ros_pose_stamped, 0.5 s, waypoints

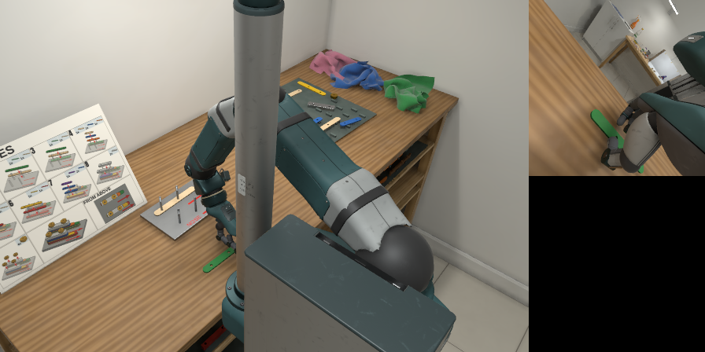R 146 429 6, -15 0 -99, 1 -100 0, 14, tips 17 26 106, 17 68 108, 6 43 74. Base. Camera -422 -146 924, 59 49 -64, 66 -75 3
pose: {position: {x: 0.1458, y: 0.4291, z: 0.0056}, orientation: {x: 0.997, y: 0.004, z: -0.073, w: 0.001}}
gripper: {position: 0.0144}
thumb: {thumb_x: 0.0173, thumb_y: 0.0262, thumb_z: 0.1064}
index: {index_x: 0.0171, index_y: 0.0679, index_z: 0.1080}
middle: {middle_x: 0.0063, middle_y: 0.0433, middle_z: 0.0740}
base: {forward: 0.0000, left: 0.0000, turn_left: 0.000}

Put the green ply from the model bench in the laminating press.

pose: {position: {x: 0.1451, y: 0.4290, z: 0.0773}, orientation: {x: 0.997, y: 0.005, z: -0.073, w: 0.001}}
gripper: {position: 0.0147}
thumb: {thumb_x: 0.0172, thumb_y: 0.0257, thumb_z: 0.1067}
index: {index_x: 0.0168, index_y: 0.0678, index_z: 0.1079}
middle: {middle_x: 0.0063, middle_y: 0.0432, middle_z: 0.0735}
base: {forward: -0.0001, left: 0.0000, turn_left: 0.000}
